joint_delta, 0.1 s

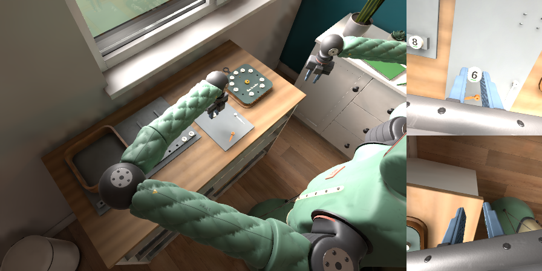R joints 100 98 -99 136 -90 92 108, 455 -512 90, 0 0 -100, -94 -34 0, 30. L joints 101 28 -102 112 -84 80 77, 665 -18 89, 0 1 -100, -9 -100 -1, 23. Torso joints 528. Base. Camera 303 452 968, 32 -36 -88, -73 -69 1

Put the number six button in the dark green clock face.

R501500501500501501500500 L499438508475507496537477 B500500500
